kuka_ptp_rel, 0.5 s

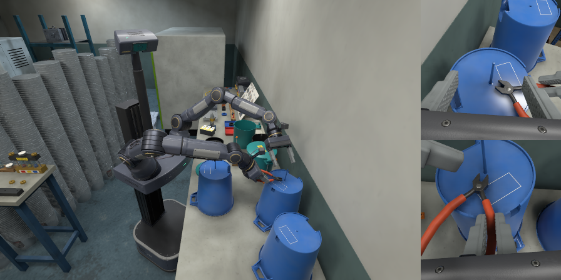R joints 1 52 31 68 136 -33 -3, 704 -4 262, 57 42 -71, 62 -78 4, 11. L joints -6 49 -1 51 22 44 124, 752 87 320, 57 -54 -62, -69 -72 -1, 80. Torso joints 589. Base. Camera 843 -719 908, -44 72 -54, 85 52 0

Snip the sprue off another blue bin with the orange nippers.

R: PTP_REL {A1 -0.24, A2 -0.13, A3 -0.08, A4 0.08, A5 -0.05, A6 -0.06, A7 0.28}
R: GRIP(0.0)
L: PTP_REL {A1 0.87, A2 0.02, A3 1.75, A4 -0.15, A5 -1.82, A6 -0.06, A7 0.78}
